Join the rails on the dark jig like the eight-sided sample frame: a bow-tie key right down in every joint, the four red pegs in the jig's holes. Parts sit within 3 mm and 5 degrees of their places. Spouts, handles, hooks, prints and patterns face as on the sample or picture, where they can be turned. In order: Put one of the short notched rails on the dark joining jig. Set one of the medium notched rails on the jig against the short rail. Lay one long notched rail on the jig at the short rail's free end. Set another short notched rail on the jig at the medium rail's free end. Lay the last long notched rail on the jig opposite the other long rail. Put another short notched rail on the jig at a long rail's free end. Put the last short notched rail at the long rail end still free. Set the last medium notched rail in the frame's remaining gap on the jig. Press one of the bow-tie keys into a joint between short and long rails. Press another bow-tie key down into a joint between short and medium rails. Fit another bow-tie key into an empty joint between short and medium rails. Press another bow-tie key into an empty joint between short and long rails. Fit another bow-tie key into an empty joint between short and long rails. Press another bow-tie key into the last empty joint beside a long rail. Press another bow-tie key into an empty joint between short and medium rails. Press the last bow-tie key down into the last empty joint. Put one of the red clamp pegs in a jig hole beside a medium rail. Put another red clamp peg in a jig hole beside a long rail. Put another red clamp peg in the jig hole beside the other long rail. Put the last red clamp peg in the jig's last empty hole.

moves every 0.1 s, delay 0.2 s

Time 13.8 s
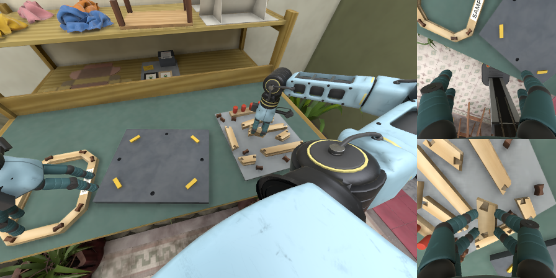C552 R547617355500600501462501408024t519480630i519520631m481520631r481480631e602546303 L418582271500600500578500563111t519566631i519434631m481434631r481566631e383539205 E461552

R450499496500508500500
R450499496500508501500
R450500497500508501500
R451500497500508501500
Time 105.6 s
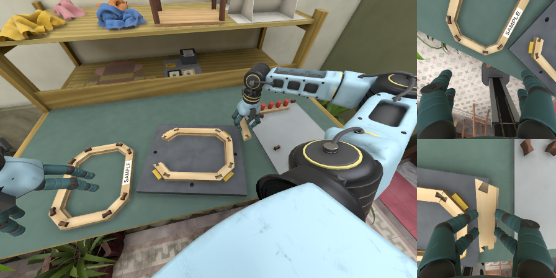C552 R533617359500600500599500512024t519480630i519520630m481520630r481480630e594550315 L418582271500600500578500563111t519566631i519434631m481434631r481566631e383539204 E461552

R452499487500502500500
R452499488500502500500
R452499488500502500500e469515524
R452499487500502501500e465514523
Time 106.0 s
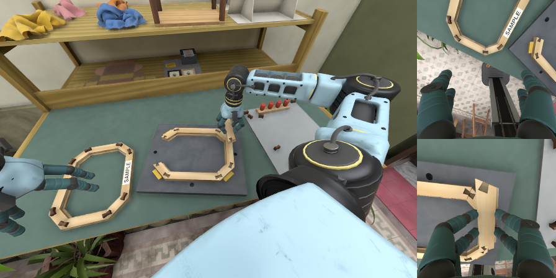C552 R516617355500600500600500509024t519480630i519520630m481520630r481480630e585556323 L418582271500600500578500563111t519566631i519434631m481434631r481566631e383539204 E461552

R452499487500502501500e465512521
R452499487501502501500e461512520
R453499487501502500500
R453499487500502500500
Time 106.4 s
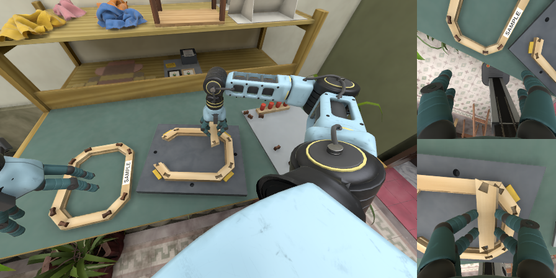C552 R499617351500600500600500506024t519480630i519520630m481520630r481480630e573561331 L418582271500600500578500563111t519566631i519434631m481434631r481566631e383539204 E461552

R453499488500503500500
R452499488
R452499487501502501500
R452499487501502501500
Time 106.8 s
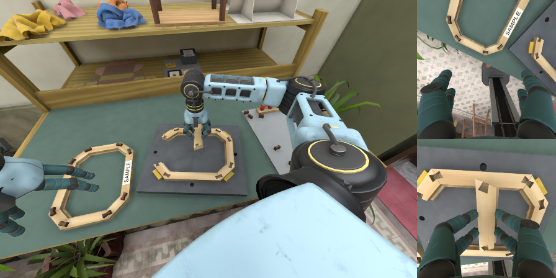C552 R483617347501600500600499503024t519480630i519520630m481520630r481480630e558564336 L418582271500600500578500563111t519566631i519434631m481434631r481566631e383539204 E461552

R453499487500502501500
R453499488500502501500
R453499488500502501500
R454501488501502501500
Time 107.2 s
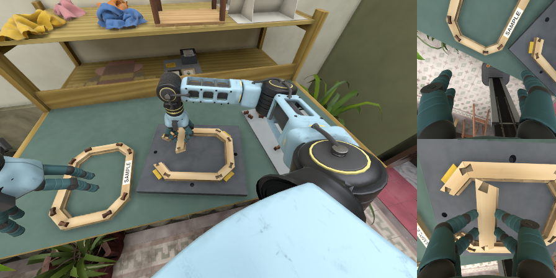C552 R466617343500600500600500501024t519480630i519520630m481520630r481480630e543567337 L418582271500600500578500563111t519566631i519434631m481434631r481566631e383539204 E461552

R455504488501502501500
R461510489501502501500
R469517491
R480520494
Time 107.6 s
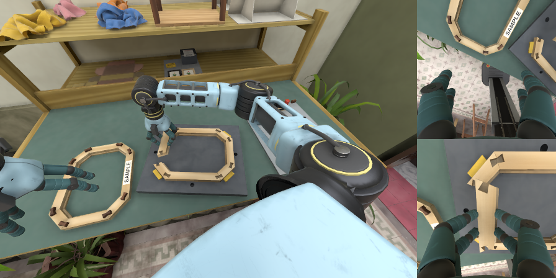C552 R451618339500600500600500498024t519480630i519520630m481520630r481480630e527568335 L418582271500600500578500563111t519566631i519434631m481434631r481566631e384539204 E461552

R489516497
R496509499
R499504499
hold
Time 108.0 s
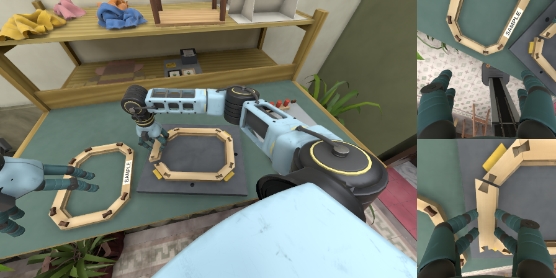C552 R445624338500600500600500498024t519480630i519520630m481520630r481480630e522570333 L418582271500600500578500563111t519566631i519434631m481434631r481566631e384539204 E461552

hold
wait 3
R502499500
R503500500
hold
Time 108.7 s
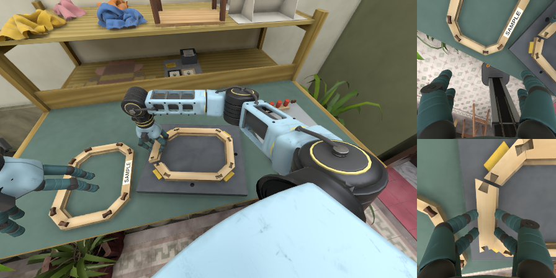C552 R445625338500600500600500498024t519480630i519520630m481520630r481480630e522570333 L418582271500600500578500563111t519566631i519434631m481434631r481566631e384539204 E461552

hold
hold
hold
R501506499500501499500
R501512499
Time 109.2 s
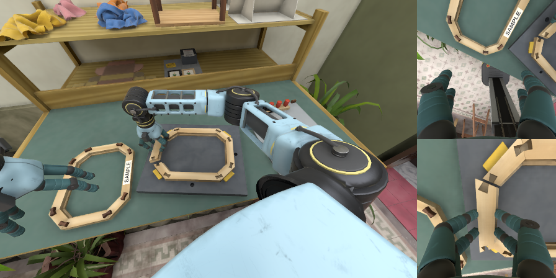C552 R445625338500600500600500498024t519480630i519520630m481520630r481480630e522570333 L418582271500600500578500563111t519566631i519434631m481434631r481566631e384539204 E461552

R501517499500500499500
R501516500
R502512500
R503508499
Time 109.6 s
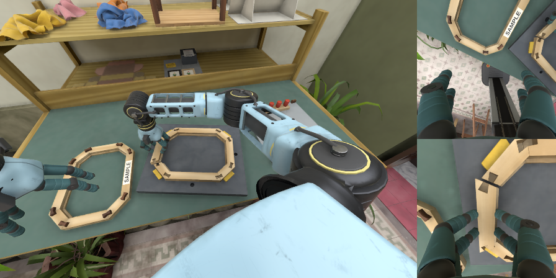C552 R445630338501600500600499498024t519480630i519520630m481520630r481480630e522572333 L418582271500600500578500563111t519566631i519434631m481434631r481566631e384539204 E461552

R505504499
R506502499
R506500499
R504500499
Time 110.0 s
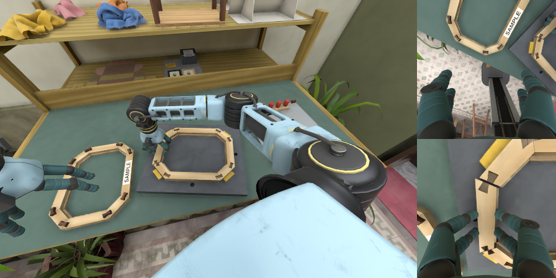C552 R447632338501600500600499498024t519480630i519520630m481520630r481480630e523573333 L418582271500600500578500563111t519566631i519434631m481434631r481566631e384539204 E461552

R502500499
hold
hold
Rt500507498i500488496m500488496r500512496
Rt500499500i500499500m500499500r500499500
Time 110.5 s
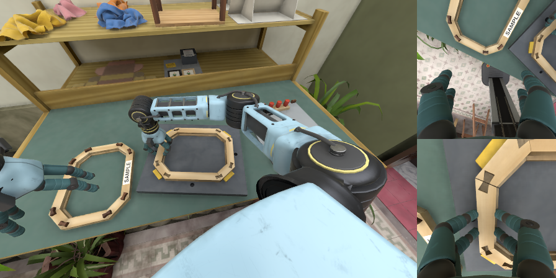C552 R447632338501600500600499498026t519478630i519521631m481521631r481478631e523573333 L418582271500600500578500563111t519566631i519434631m481434631r481566631e383539204 E461552

R501499499t500498500i500502500m500502500r500498500
Rt500496500i500504500m500504500r500496500
Rt500494500i500507500m500507500r500494500
Rt500494500r500494500
hold
Rt500498501
hold
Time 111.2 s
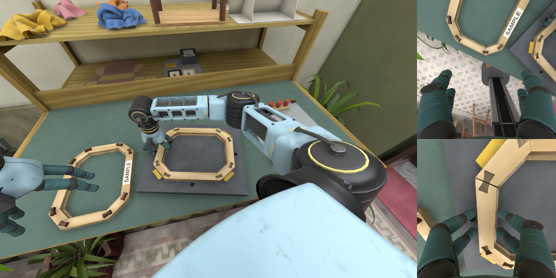C552 R447632338501600500600499498039t519472630i519527631m481527631r481473631e523573333 L418582271500600500578500563111t519566631i519434631m481434631r481566631e384539204 E461552

R501499500
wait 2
R501488499t500505500i500495500m500496500r500504500
R501475499
R501456499t500505500m500496500r500504500
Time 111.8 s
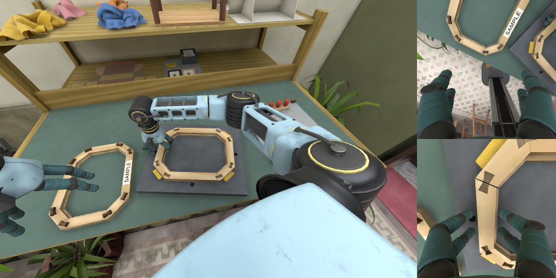C552 R447631338501600500600499498039t519472631i519528631m481528631r481472631e524573333 L418582271500600500578500563111t519566631i519434631m481434631r481566631e384539204 E461552

R501445499
R501448499t500507498i500490498m500490498r500510498
R501460499t500503499i500496499m500497499r500503499
R501477499t500499501i500501501m500501501r500500501
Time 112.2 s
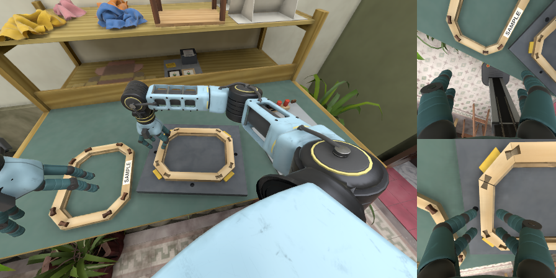C552 R447615338500600501600500498027t519478631i519522631m481522630r481477630e524566335 L418582271500600500578500563111t519566631i519434631m481434631r481566631e384539204 E461552

Rt500497501i500504501
R501497500
hold
hold
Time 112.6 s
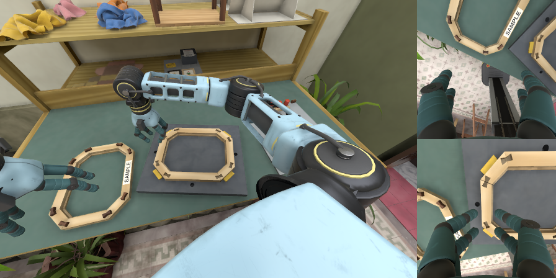C552 R447609338501600500600499498028t519478631i519522631m481523631r481477631e523564335 L418582271500600500578500563111t519566631i519434631m481434631r481566631e384539204 E461552

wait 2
R501501497499501500500
R501502495497502501500
R502504491495503502500
R503506488493504502500
R504508484491506503500e506513499
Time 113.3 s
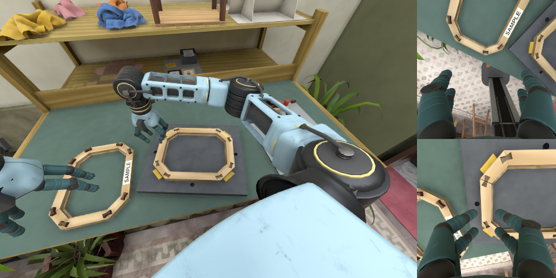C552 R447610337500600498600500496029t519477631i519523631m481523631r481477631e524565335 L418582271500600500578500563111t519566631i519434631m481434631r481566631e384539204 E461552

R504510480489508503500e508519497
R505511477487510504500e510524496
R506511475485511504500e512525495
R508511473482513504500e515527494
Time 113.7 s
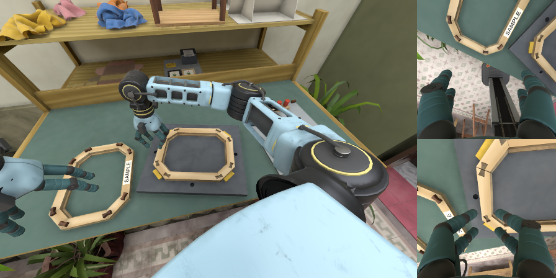C552 R448613331497599488599502489029t519477631i519523631m481523631r481477631e527570335 L418582271500600500578500563111t519566631i519434631m481434631r481566631e384539204 E461552

R510510471480515503500e517528493
R512509471479517502500e520530491
R514506471478519501500e523531488
R516504472476521501500e527531486
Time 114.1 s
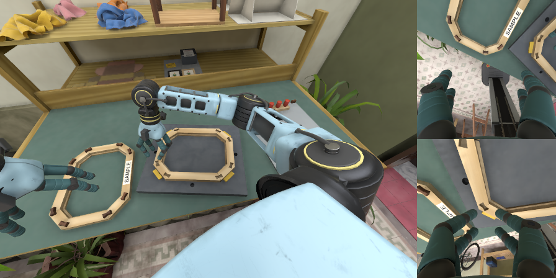C552 R451617321489594468596502472029t519477631i519523631m481523631r481477631e533580332 L418582271500600500578500563111t519566631i519434631m481434631r481566631e384539204 E461552

R517502473475522501500e530531483
R512500470472520505500e532531480
R496496464471514517500e529530477
R475489461473507533500e522527477
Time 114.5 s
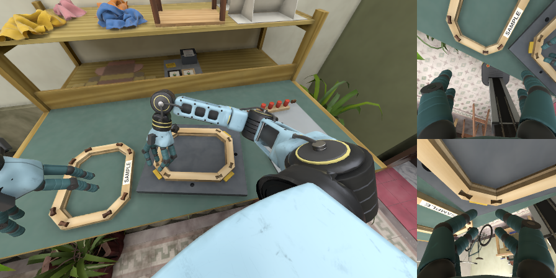C552 R455618311477582447586492450029t519477631i519523631m481523631r481477631e543591327 L418582271500600500578500563111t519566631i519434631m481434631r481566631e383539204 E461552

R458482465480504546500e514523479
R449478474488507552500e508520481
R448478487494515553500e506518481
R451481501499524549500e506518480
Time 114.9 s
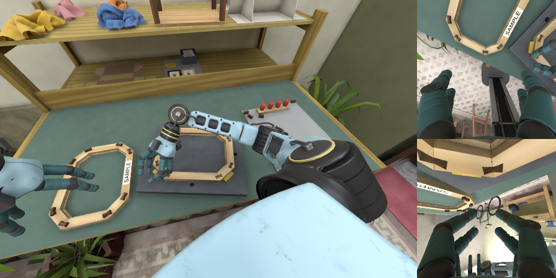C552 R446613299447548430582508443029t519477631i519523631m481523631r481477631e549599320 L418582271500600500578500563111t519566631i519434631m481434631r481566631e383539204 E461552

R457488516504532543500e506518479
R463498530508540533500e505518477
R469504542508547523500e502518476
R474500552504552514500
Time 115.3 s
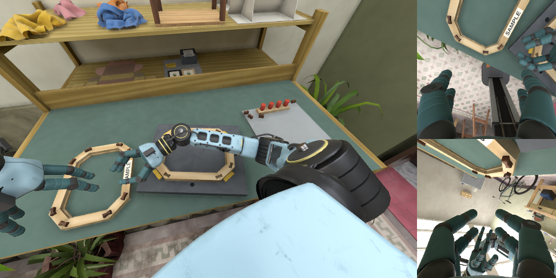C552 R428606300414507450548546425029t519477631i519523631m481523631r481477631e551605313 L418582271500600500578500563111t519566631i519434631m481434631r481566631e383539204 E461552

R480486560496556511500
R491466567487558514500e477521469
R509452571480559520500e471520467
R532445571477560528500e468518465
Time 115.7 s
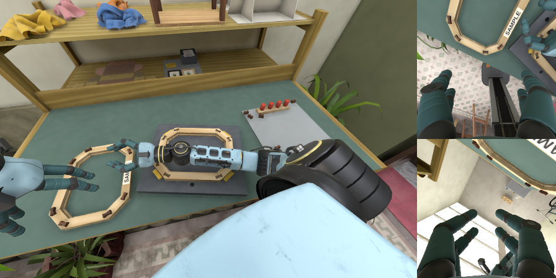C552 R419604320401490507489550414029t519477631i519523631m481523631r481477631e548612304 L418582271500600500578500563111t519566631i519434631m481434631r481566631e383539204 E461552

R556448566475561534500e465516461
R581455559474563540500e463513461
R608464554477567547500e462508465
R638472553485575557500e459502474
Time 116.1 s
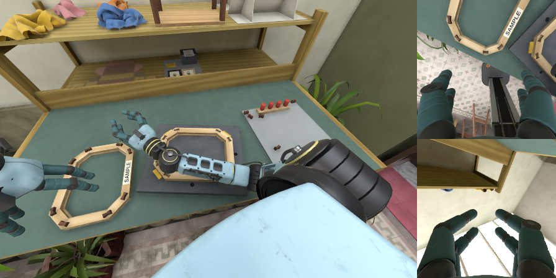C552 R431587346436476573423513437029t519477631i519523631m481523631r481477631e539617292 L418582271500600500578500563111t519566631i519434631m481434631r481566631e383539204 E461552

R666479544500584566500e455495487
R680490520518590572500e455490499
R669505492534584571500e464489506
R643517476546568564500e479492508
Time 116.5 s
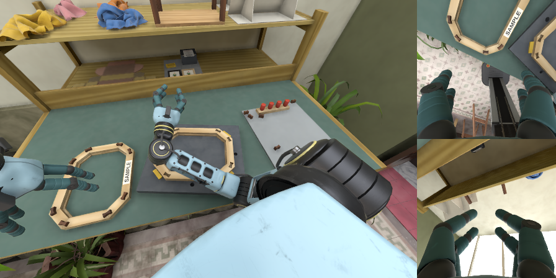C552 R481577366533478592417447517029t519477631i519523631m481523631r481477631e527617286 L418582271500600500578500563111t519566631i519434631m481434631r481566631e384539205 E461552

R620521476555551554500e495497507
R606520480561539544500e508501506
R600516481565533535500e515503506
R597511477568533529500e519503506
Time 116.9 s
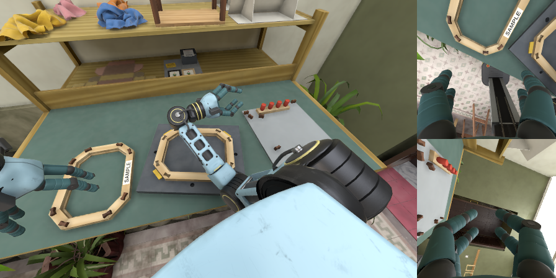C552 R532583359595499532495401510029t519477631i519523631m481523631r481477631e524616287 L418582271500600500578500563111t519566631i519434631m481434631r481566631e384539204 E461552

R599503471569537526500e516500512
R596492468556539529500e503492527
R585486468534533535500e487480543
R568489468515521541500e474469554
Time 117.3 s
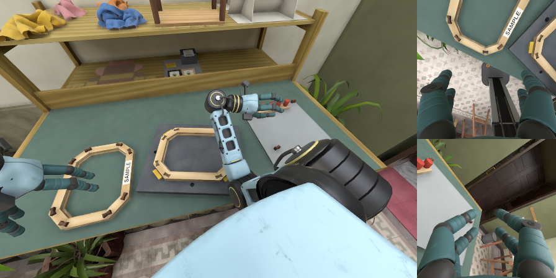C552 R567587350597523499517427434029t519477631i519523631m481523631r481477631e530616291 L418582271500600500578500563111t519566631i519434631m481434631r481566631e383539204 E461552

R552499467506510544500e470461555
R538511466504501544500e470456551
R525522466505496543500e473452546
R511531468507492541500e475451540
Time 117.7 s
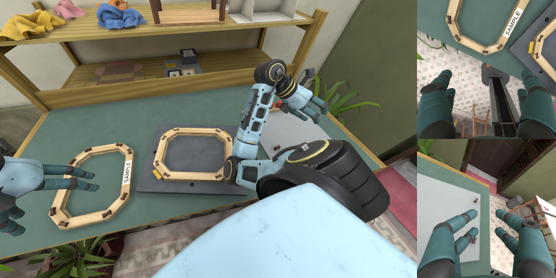C552 R590586339573567484526452416029t519477631i519523631m481523631r481477631e521605308 L418582271500600500578500563111t519566631i519434631m481434631r481566631e383539204 E461552

R499537471509490538500e478450534
R489538475509487535500e481449530
R483535480507482529500e485452524
R483528485504476522500e490458519
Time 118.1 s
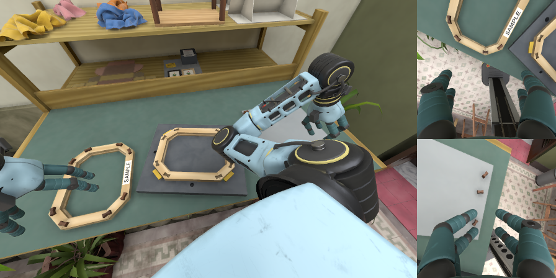C552 R593598329534594495550478416029t519477631i519523631m481523631r481477631e513588321 L418582271500600500578500563111t519566631i519434631m481434631r481566631e383539204 E461552

R488521489501472515500e494468514
R493514492498471509500e498475510
R497510494497472505500e499480508
R499507495496473503500e499484506
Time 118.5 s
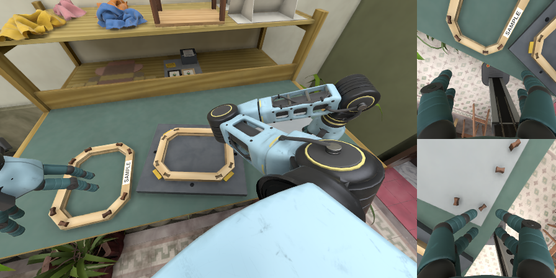C552 R588608324508600505575497434029t519477631i519523631m481523631r481477631e511576327 L418582271500600500578500563111t519566631i519434631m481434631r481566631e383539204 E461552

R500505495497475502500e500487505
R500504495497477502500e501489504
R500504496497480502500e501490503
R500503497498483502500e500492503
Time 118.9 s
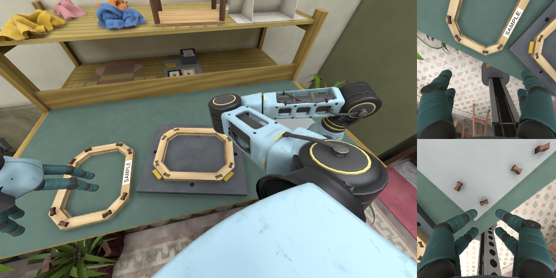C552 R587610322503600503592498460029t519477631i519523631m481523631r481477631e512571329 L418582271500600500578500563111t519566631i519434631m481434631r481566631e383539204 E461552

R500502497498486501500
R500502497499489501500e500495501
R500501498499492501500
R500501498500495501500
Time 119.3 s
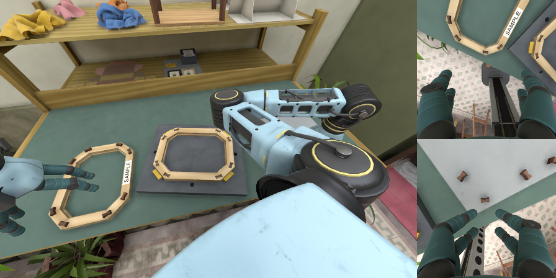C552 R587611321501600500598499480029t519477631i519523631m481523631r481477631e512569330 L418582271500600500578500563111t519566631i519434631m481434631r481566631e383539204 E461552

hold
R501500499500499500500
hold
hold
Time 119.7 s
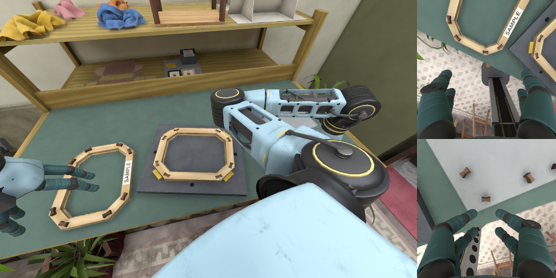C552 R586612321500600500599500486029t519477631i519523631m481523631r481477631e512569330 L418582271500600500578500563111t519566631i519434631m481434631r481566631e383539204 E461552

hold
hold
R500499498
hold
R499500498
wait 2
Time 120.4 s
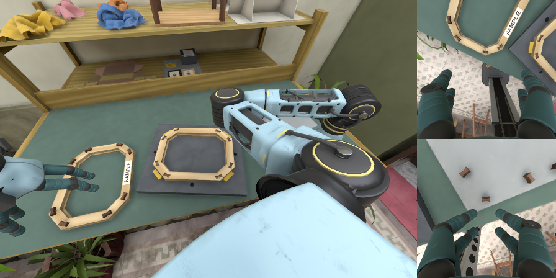C552 R587612321500600500599500486029t519477631i519523631m481523631r481477631e512569330 L418582271500600500578500563111t519566631i519434631m481434631r481566631e383539204 E461552

hold
R501522499
R501542499
R500547499
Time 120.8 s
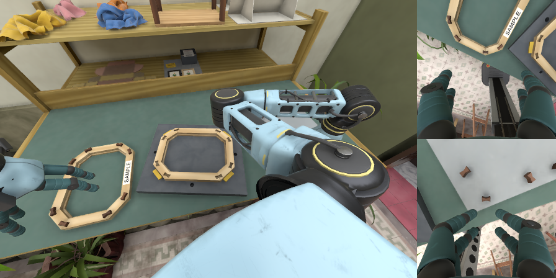C552 R586613321500600500599500486029t519477631i519523631m481523631r481477631e512569330 L418582271500600500578500563111t519566631i519434631m481434631r481566631e383539204 E461552

R500536499
R500519499
R500508499
hold
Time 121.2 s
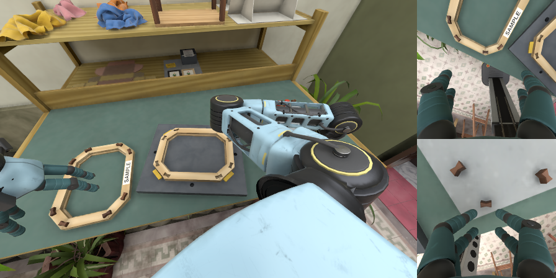C552 R586627321500600500599500486029t519477631i519523631m481523631r481477631e511573328 L418582271500600500578500563111t519566631i519434631m481434631r481566631e383539204 E461552

hold
hold
R500506500
R500512500501499500500
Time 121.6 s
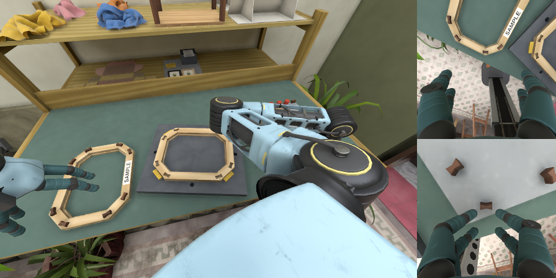C552 R586628321500600500599500486029t519477631i519523631m481523631r481477631e511573328 L418582271500600500578500563111t519566631i519434631m481434631r481566631e383539204 E461552

R500517500
R500518499
R500515499
R501510499
